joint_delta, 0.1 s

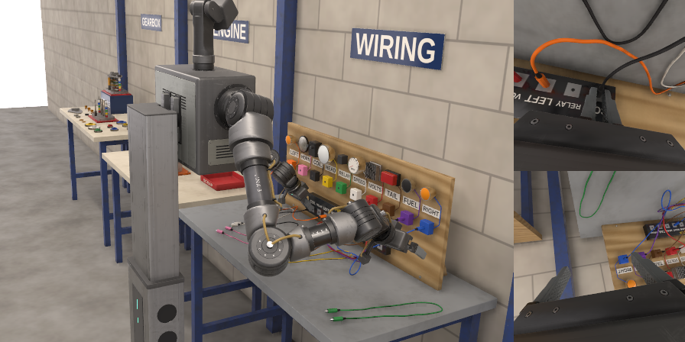R joints -18 37 33 115 -58 -20 52, 445 -475 234, 80 22 -56, -27 96 0, 110. L joints 45 37 -74 72 -20 -37 88, 655 313 71, 63 1 -78, 0 100 1, 12. Torso joints 936. Base. Camera -628 -1583 865, 46 85 -27, 88 -47 3

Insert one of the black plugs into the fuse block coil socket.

R506501495495500498499500 L505490498478517511490488
